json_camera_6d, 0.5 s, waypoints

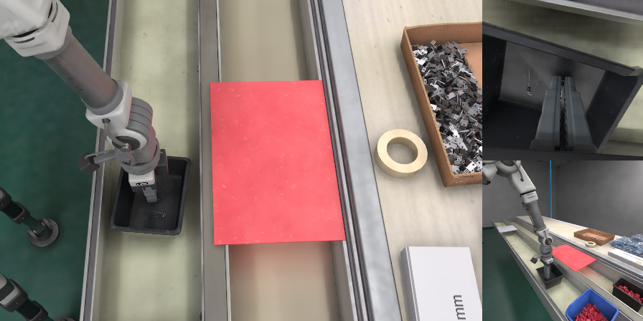R -166 61 975, -2 47 88, -13 -88 46, 4. Camera 910, 2 -47 -88
{"arm": {"position": [-0.166, 0.061, 0.975], "rotation": [-0.992, 0.104, -0.075, -0.127, -0.877, 0.463], "gripper": 0.004}}

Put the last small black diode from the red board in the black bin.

{"arm": {"position": [-0.166, 0.060, 0.975], "rotation": [-0.992, 0.104, -0.075, -0.127, -0.877, 0.463], "gripper": 0.012}}
